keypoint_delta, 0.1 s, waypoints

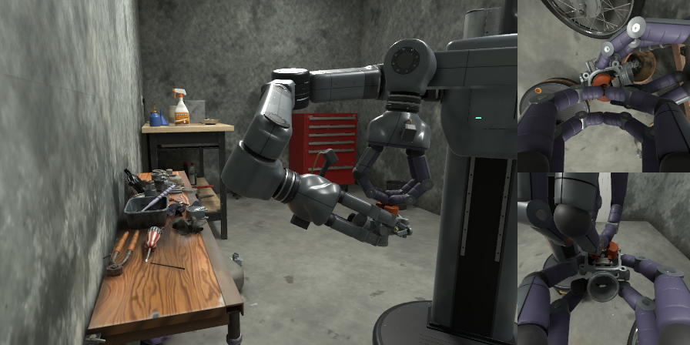R 217 217 615, 89 44 14, 19 -8 -98, 53, tips 22 -36 176, 22 36 175, -22 11 174, -22 -16 174. L 247 182 643, -12 99 -3, -97 -11 20, 1, tips 22 10 156, 22 -10 157, -22 -7 155, -22 7 155. Camera 337, 0 18 98, 100 0 0

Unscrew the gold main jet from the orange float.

R500499501502499485497501514t499525492i502468488m502487495r501508498 L492499500504501493495500507t500493496i500511493m500508495r500492495
